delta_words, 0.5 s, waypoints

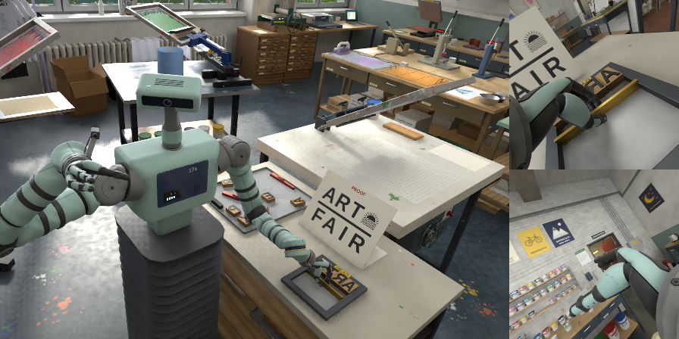R -242 406 637, 93 -3 -38, -36 -35 -86, 81, tips 13 -10 103, 18 89 104, 3 90 105. L 349 1055 1064, 24 95 -22, -84 8 -54, 17, tips 13 -25 104, 18 -54 105, 4 -54 105. Base. Camera 1083, 4 49 87, 100 -9 0

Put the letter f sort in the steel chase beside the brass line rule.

R right 0 L up 23 away 1 open 4t500503500i500496500m500497500 B500500500
